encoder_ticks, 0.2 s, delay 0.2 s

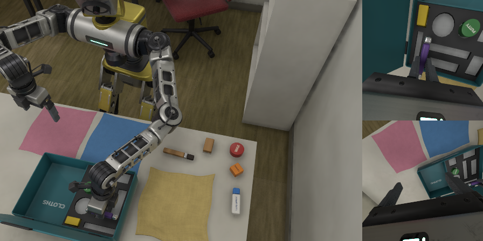R joints 105 10 -76 73 -80 110 -113, 458 -16 310, 0 0 -100, 0 100 0, 110. L joints 77 33 -61 56 70 -87 116, 631 280 133, 24 -10 -97, -96 -15 -22, 15. Torso joints 328. Base. Camera 833 647 1132, -52 -22 -82, -39 92 0
3247,2163,1188,2881,1141,3304,762,110,2929,2422,1353,2680,2841,1063,3364,15,328,0,0,2048

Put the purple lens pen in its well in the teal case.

3247,2163,1188,2881,1141,3304,762,110,2940,2328,1349,2490,2816,1133,3293,11,328,0,0,2048
